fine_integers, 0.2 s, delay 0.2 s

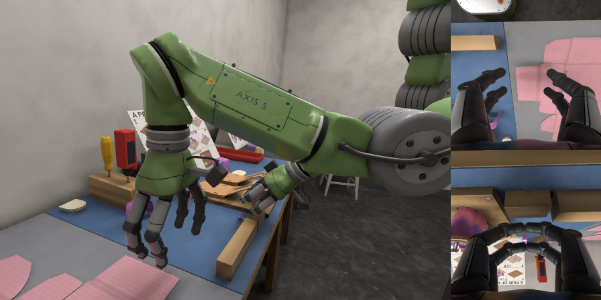R 453 46 53, 71 1 -71, -1 100 0, 0, tips 18 -8 130, 18 6 129, -18 6 130, -18 -7 130. L 488 324 114, 0 -1 -100, 4 100 -1, 68, tips 19 42 147, 18 -42 147, -18 -42 146, -18 42 147. Base. Camera 287 579 347, 39 -88 -26, -91 -42 4
45315,4586,5280,-85,23591,55,0,1835,-806,12972,1842,605,12933,-1842,645,12972,-1842,-667,12987,48823,32388,11436,611,31370,-94,6751,1863,4192,14675,1842,-4159,14684,-1842,-4184,14635,-1842,4159,14658,0,0,0

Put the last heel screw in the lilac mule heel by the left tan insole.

45763,4620,5059,-160,24434,25,0,1835,-771,12946,1842,629,12955,-1842,591,12940,-1842,-595,12957,48812,32391,11442,609,31369,-90,6762,1863,4174,14675,1842,-4193,14685,-1842,-4187,14659,-1842,4165,14662,1,4,3
